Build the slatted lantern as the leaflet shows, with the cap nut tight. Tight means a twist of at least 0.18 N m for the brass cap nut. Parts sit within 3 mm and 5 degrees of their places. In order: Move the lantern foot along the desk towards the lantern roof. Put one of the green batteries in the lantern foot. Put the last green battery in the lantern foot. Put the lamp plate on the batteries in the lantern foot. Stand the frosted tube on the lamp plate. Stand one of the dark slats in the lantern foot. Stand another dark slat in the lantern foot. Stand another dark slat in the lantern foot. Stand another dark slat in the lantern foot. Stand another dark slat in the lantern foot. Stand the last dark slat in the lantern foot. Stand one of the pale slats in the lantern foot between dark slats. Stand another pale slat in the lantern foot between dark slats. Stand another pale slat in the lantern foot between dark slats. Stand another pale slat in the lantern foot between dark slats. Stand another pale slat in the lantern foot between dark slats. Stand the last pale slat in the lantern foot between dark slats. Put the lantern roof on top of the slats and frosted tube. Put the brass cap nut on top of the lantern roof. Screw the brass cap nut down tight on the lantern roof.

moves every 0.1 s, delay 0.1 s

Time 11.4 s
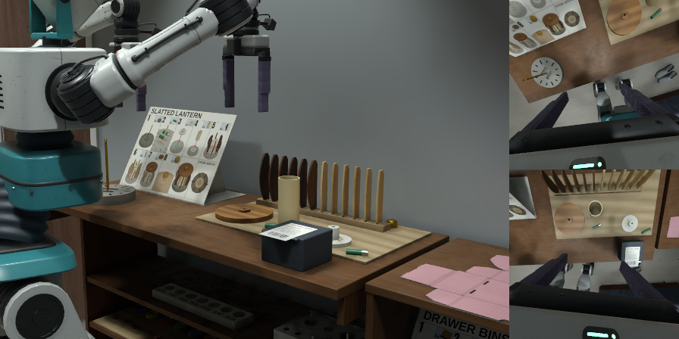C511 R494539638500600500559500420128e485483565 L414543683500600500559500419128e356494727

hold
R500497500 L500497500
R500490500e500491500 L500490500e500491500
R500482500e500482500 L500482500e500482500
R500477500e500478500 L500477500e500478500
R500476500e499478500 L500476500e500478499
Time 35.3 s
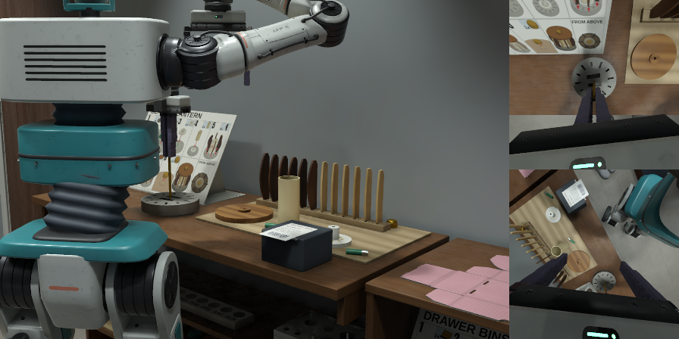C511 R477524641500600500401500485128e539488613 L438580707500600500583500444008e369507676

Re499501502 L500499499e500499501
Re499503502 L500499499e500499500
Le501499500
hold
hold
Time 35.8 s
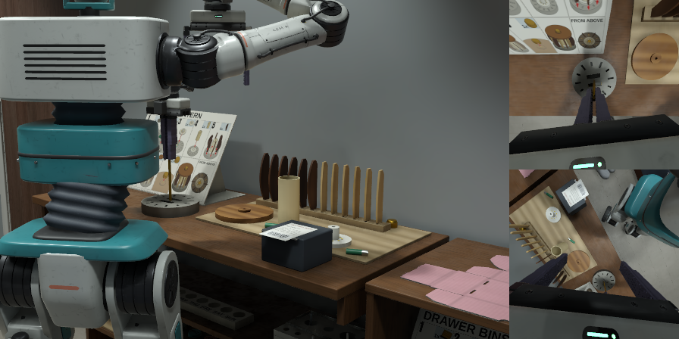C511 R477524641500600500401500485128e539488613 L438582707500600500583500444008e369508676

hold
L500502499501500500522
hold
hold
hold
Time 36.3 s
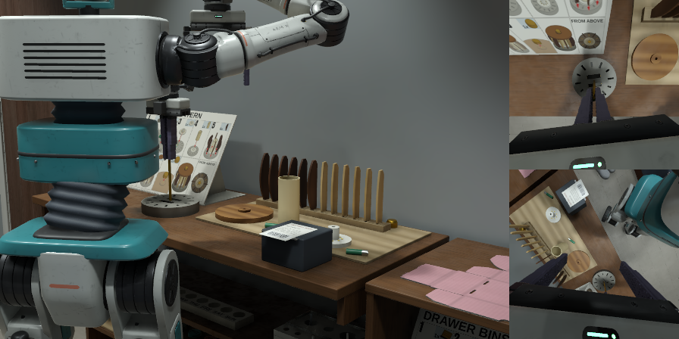C511 R477524641500600500401500485128e539488613 L438582707500600501583500444008e369508676

hold
hold
hold
hold
L500488500
L500475500
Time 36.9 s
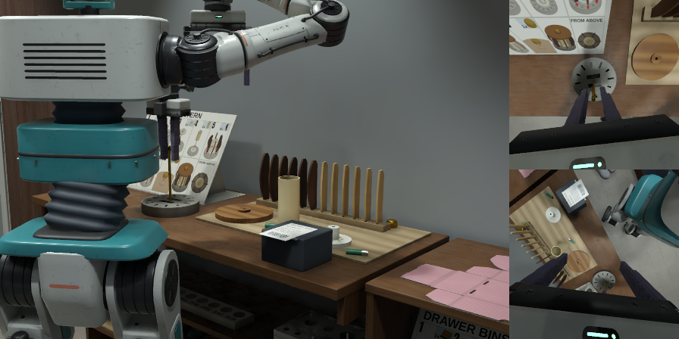C511 R477524641500600500401500485128e539488613 L438582706500600501583501444030e369508676

L500470500
L497472499e498482499
L489474495
L478476490499499500500
L464478483499498500500
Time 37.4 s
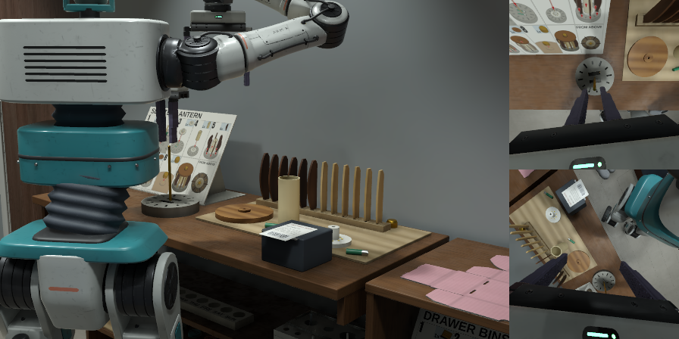C511 R477525641500600500401500485128e539489613 L436568706500600501583501444030e366500676

L453481478499497501500
L448484476499497500500
L446486475499497500500e442489492
L445488474499496501500
L445488474499496501500
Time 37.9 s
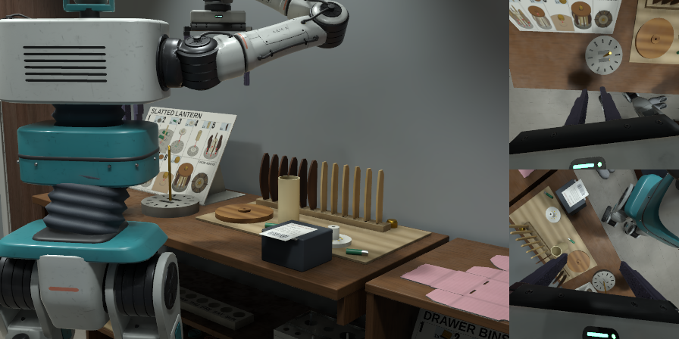C511 R477524641500600500401500485128e539489613 L411558694501600501585500448030e337493675

L446489474498496501500
L446488474498496501500
L445488474499496501500
L445488475499496501500
L446488475498496500500e454503461
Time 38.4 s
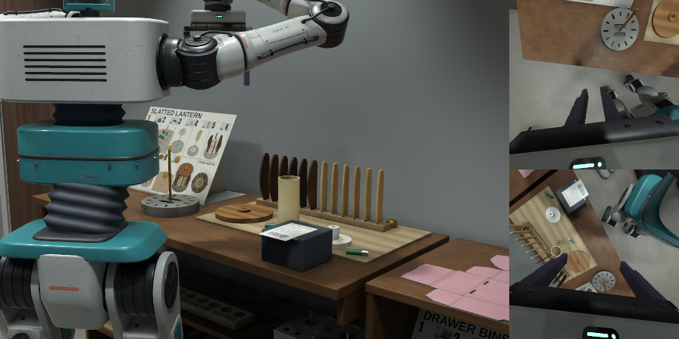C511 R477524641500600500401500485128e539489613 L381551680500600501589501454030e308493663

L446489474498497501500e455505456
L448491476499497501500
L454494479
L464498483499499501500
L475502488499499501500
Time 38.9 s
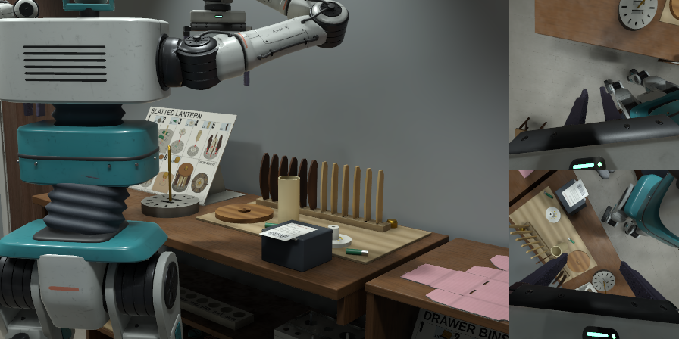C511 R477524641500600500401500485128e539489613 L352546667501600501591500460030e285497639

L487502494
hold
hold
hold
R506515501500502500460e505504490
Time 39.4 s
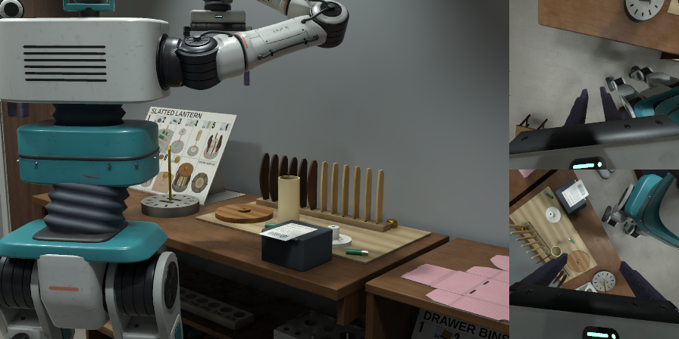C511 R477524641500600500401500485128e539489613 L346546664500600500592500460030e281500632

R513532503500504500460e511512480
R518545505501506500460e514521476
R521552506501508500500e514526474
R522555506502509500500
R523555506502511500461
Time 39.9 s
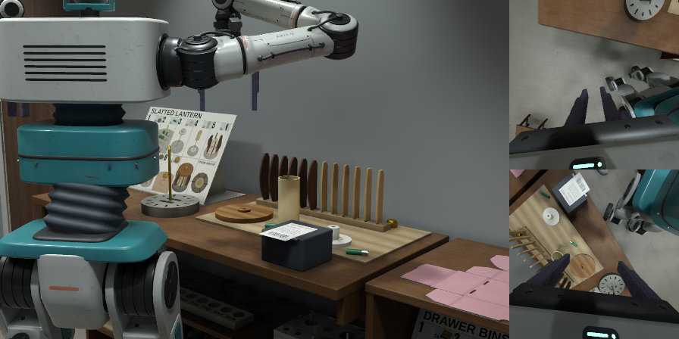C511 R484543643500600500400500494105e544497603 L346546664500600500592500460030e281500633

R523555506502512500500
R523556506503512500500
R523556506503512499500
R523555506502512499500
R523555507502511499500
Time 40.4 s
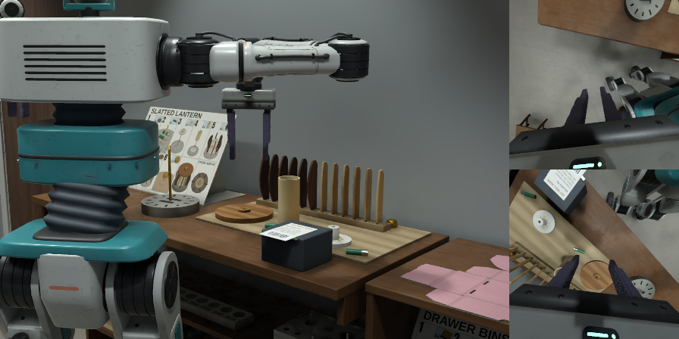C511 R497574646500600503401500515066e548508589 L346546664500600500592500460030e281500633

R523555507503510499500
R522552507503509500500
R520548506502507500500
R515538505501504499500
R510526504501502499500
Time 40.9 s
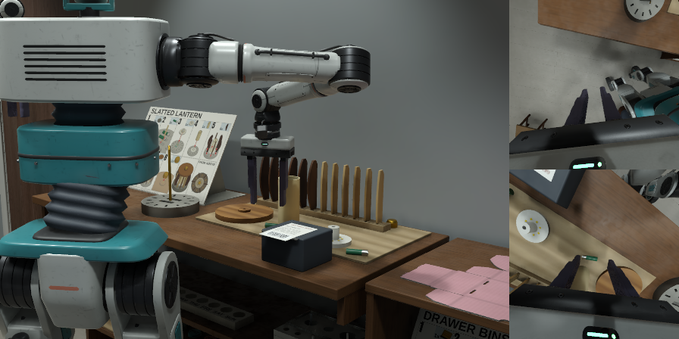C511 R509603649502600506405500533066e548513586 L346546664500600500592500460030e281500633

R506513502501501500500
R502504501
hold
hold
hold
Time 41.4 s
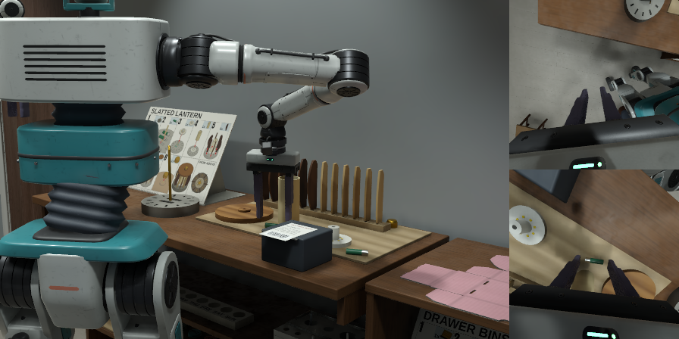C511 R512611650502600506406500534066e548514587 L346546664500600500592500460030e281500633

R500512501
R500522502500500500474
R501516501
hold
R500500500
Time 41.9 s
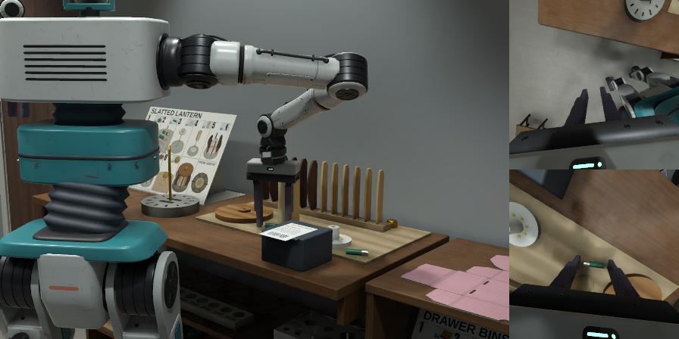C511 R512617650502600506406500534056e547516590 L346546664500600500592500460030e281500633

hold
hold
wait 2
R499489501
R496479503
R485479509500501500500
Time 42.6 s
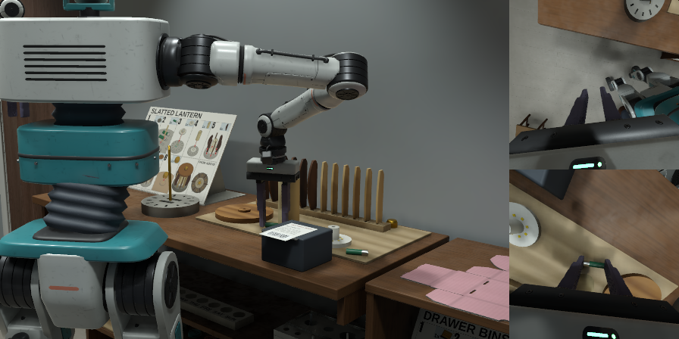C511 R511615651502600507406500534049e547516589 L346546664500600500592500460030e281500633

R474484517500502500500e497500526
R462490525500503500500
R454493531501504499500
R449496533501504499500
R448498534502505500500
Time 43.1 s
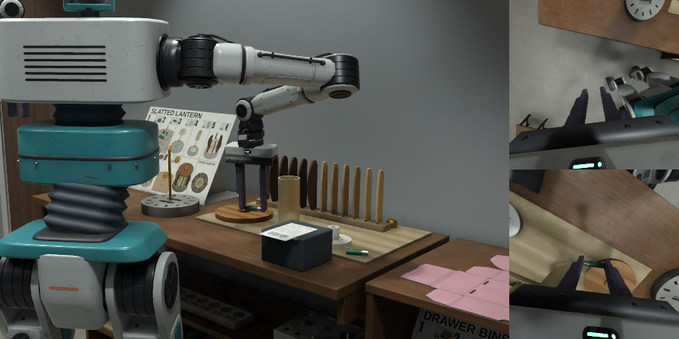C511 R495607661503600507408500539049e544517606 L346546664500600500592500460030e281500633

R448500534502506500500
R449500534502505500500e464507551
R448499534501505500500
R448499534502505500500
R448500533502505500500
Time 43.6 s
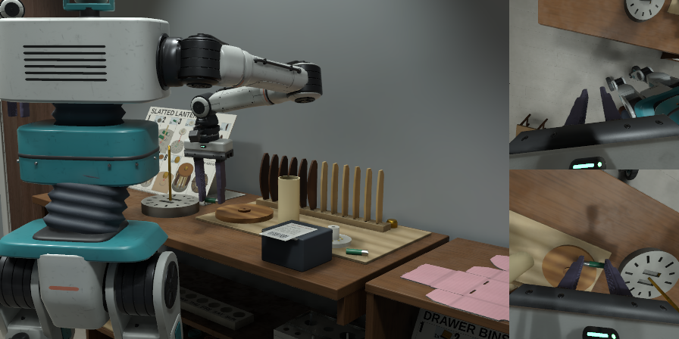C511 R467606680505600508412501548049e526523636 L346546664500600500592500460030e281500633

R449501533502505500500
R452502531501504500500
R457503529501503500500
R467505522502502500500
R478507515
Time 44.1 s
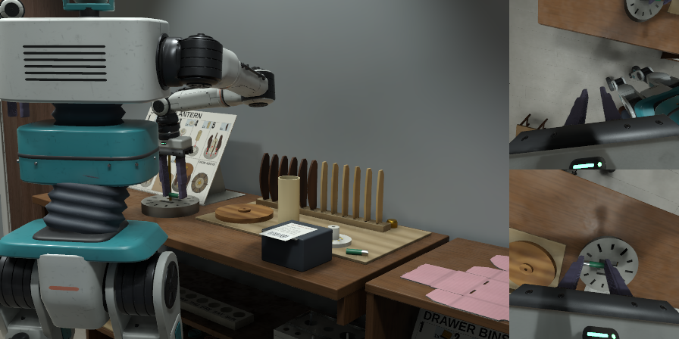C511 R440607698507599508417501555049e498527653 L346546664500600500592500460030e281500633

R490505508
hold
hold
hold
R500502500
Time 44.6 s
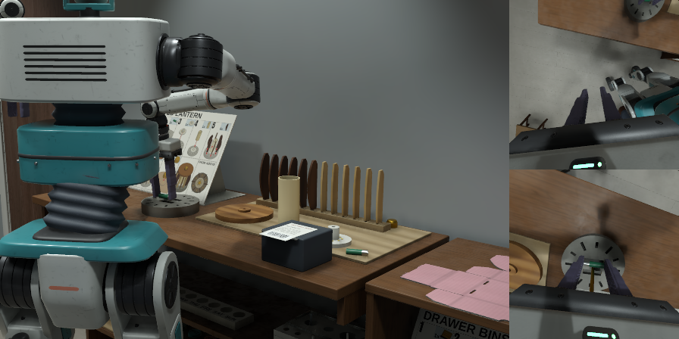C511 R434609702507599510417500556049e492528655 L346546664500600500592500460030e281500633

R500504501e499498501
R501505501
R501505501
R500506500
R500505500
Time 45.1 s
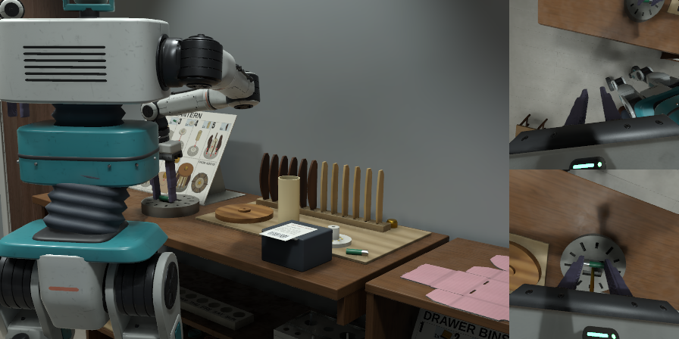C511 R434611702507599510417500556049e491528655 L346546664500600500592500460030e281500633

hold
R500501500
hold
hold
R500501500500500500510
R500501500500500500509
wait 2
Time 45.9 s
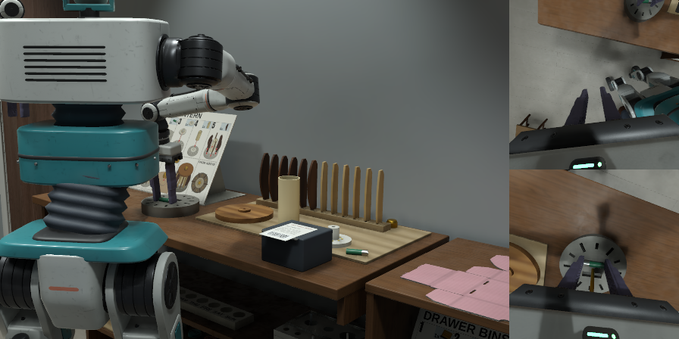C511 R434612702507599510417500556056e491529655 L346546664500600500592500460030e281500633

hold
hold
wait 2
R500486499
R500469499500500500508
R501452500 L500500500
